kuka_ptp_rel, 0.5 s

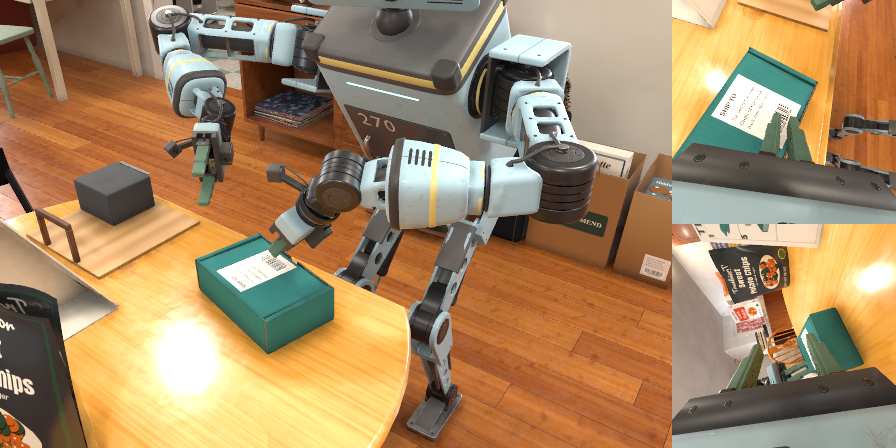R joints 140 64 -126 135 -18 -33 17, 532 -158 154, 78 59 -23, -18 -15 -97, 60. L joints 122 36 -92 100 -74 54 -31, 537 34 99, 3 -61 -79, -100 -4 -1, 10. Torso joints 301. Base. Camera 1183 651 690, -68 -52 -52, -61 80 0

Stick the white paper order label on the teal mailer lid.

R: PTP_REL {A1 -0.58, A2 -0.09, A3 0.11, A4 -0.26, A5 -0.51, A6 0.02, A7 0.28}
L: PTP_REL {A1 4.92, A2 8.87, A3 1.10, A4 -1.82, A5 2.36, A6 9.03, A7 1.66}
L: GRIP(45.0)
SET_torso({t1 2.0})
